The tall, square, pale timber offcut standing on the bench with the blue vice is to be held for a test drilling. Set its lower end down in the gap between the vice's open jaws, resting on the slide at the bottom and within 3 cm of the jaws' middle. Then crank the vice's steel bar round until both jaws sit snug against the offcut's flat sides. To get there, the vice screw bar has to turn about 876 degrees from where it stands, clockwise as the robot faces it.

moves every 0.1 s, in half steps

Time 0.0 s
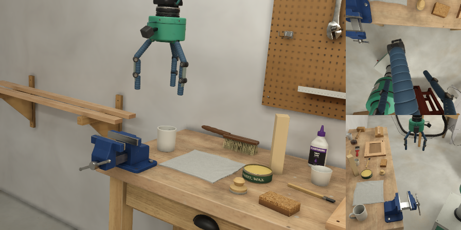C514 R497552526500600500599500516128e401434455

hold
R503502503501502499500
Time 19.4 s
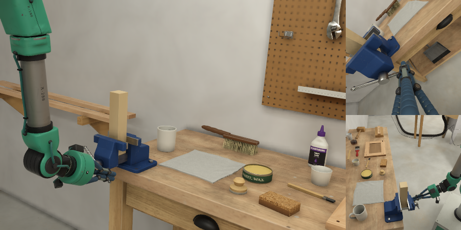C514 R457636567553542573581500441002e405479492

hold
hold
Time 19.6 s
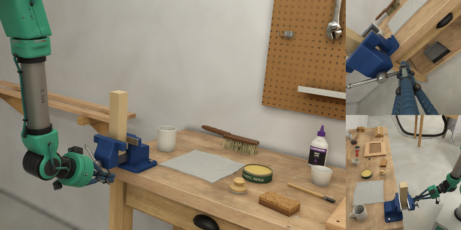C514 R457637567553542573581500441002e405480493

hold
R490516507
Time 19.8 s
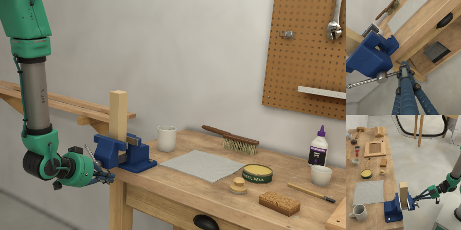C514 R457637567553542573581500441002e405480493

R479532516
R461548529
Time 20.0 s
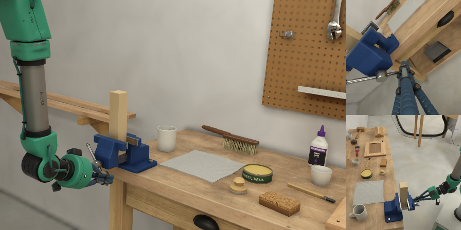C514 R455639568554542573581500441002e405483495

R447550537
R435536546
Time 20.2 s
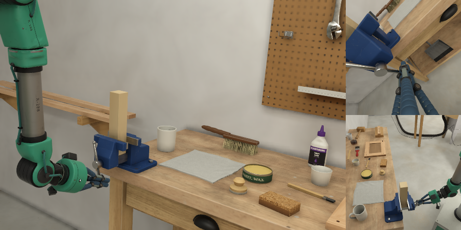C514 R450644572554542573581500441002e402487501

R431514550
R437494547
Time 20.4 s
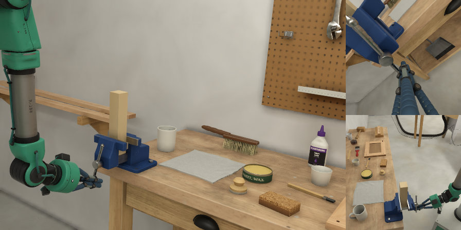C514 R443646577554542573580500440002e396489505

R450480540
R464474529
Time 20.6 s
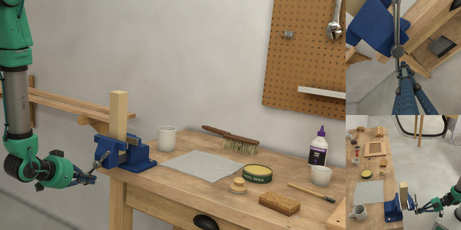C514 R438644581555542572580499440002e391487506

R472474523
R483480517
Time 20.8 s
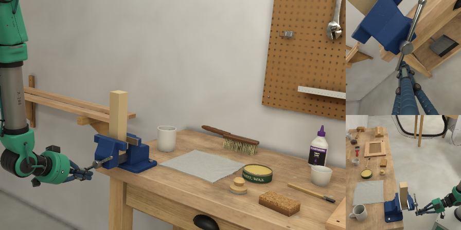C514 R435642583554542573581500441002e389485506

R489480511
R493486510
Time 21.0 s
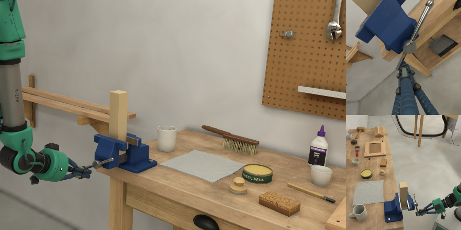C514 R434641583554543572580500440002e388484505

hold
R497488509
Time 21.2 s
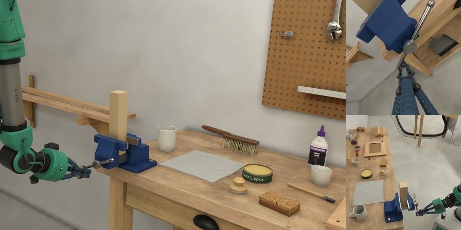C514 R433641583554543573580500441002e388484505

hold
R499490507
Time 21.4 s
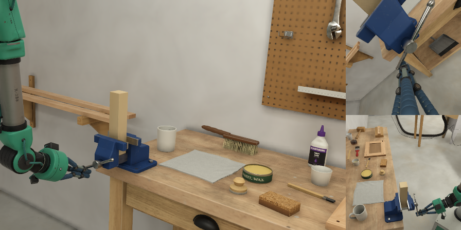C514 R433641583553543573580500441002e388484505

R501494501
R503498491
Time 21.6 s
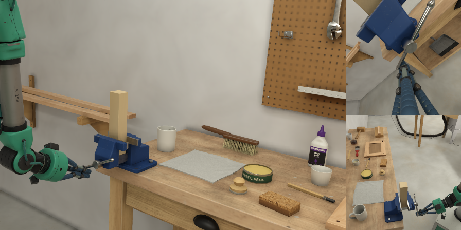C514 R433641583553543573581500441002e388484505

R490490470
R474478449501500499540
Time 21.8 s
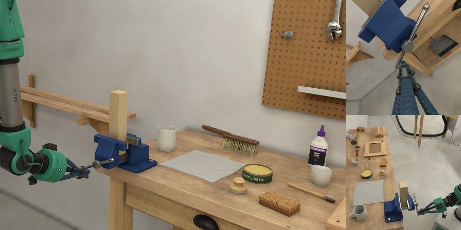C514 R432639580553542573581500441002e388483504

R458462437500500500540
R455452434500500500540
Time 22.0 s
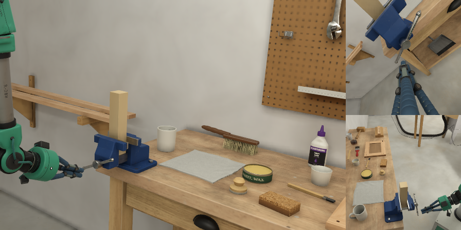C514 R427635573553543573581500441012e385479500

R458452440500500500540
R464458448500500500540
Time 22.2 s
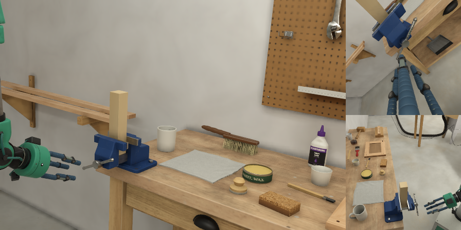C514 R423630566553543573581500442048e381474494

R474470466500500500540
R483480478501502499540
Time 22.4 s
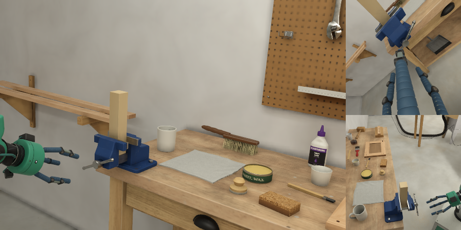C514 R420627563553542573581500441092e379470490

R493492490500502500540
R499498496500500500531
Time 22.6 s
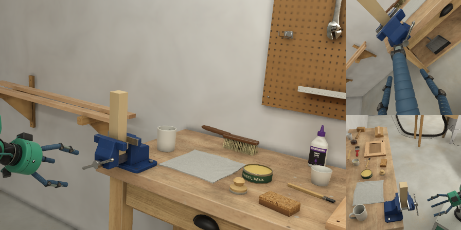C514 R420626562553542573581500441119e378469489

hold
hold
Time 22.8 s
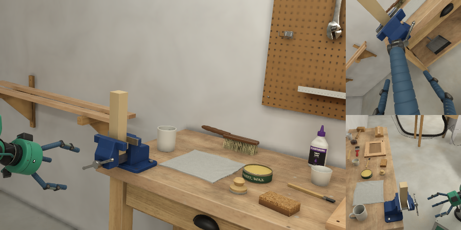C514 R420627562553542573581500441128e378469489

hold
hold
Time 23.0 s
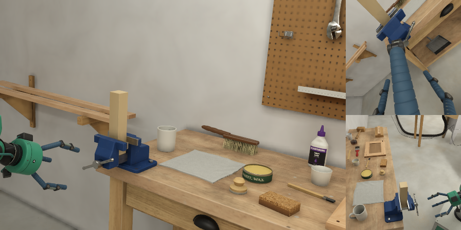C514 R420627562553542573581500441128e378469489

hold
hold
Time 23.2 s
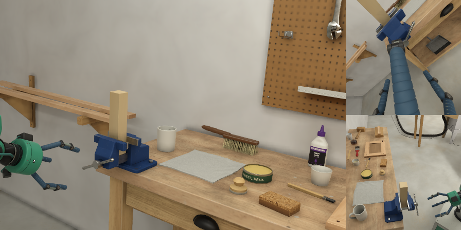C514 R420627562553542573581500441128e378469489

hold
hold
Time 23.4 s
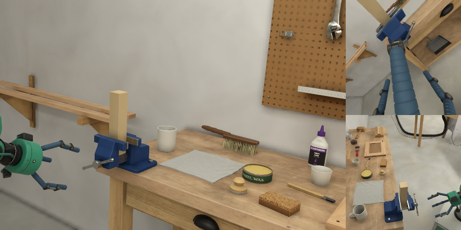C514 R420627562553542573581500441128e378469489

hold
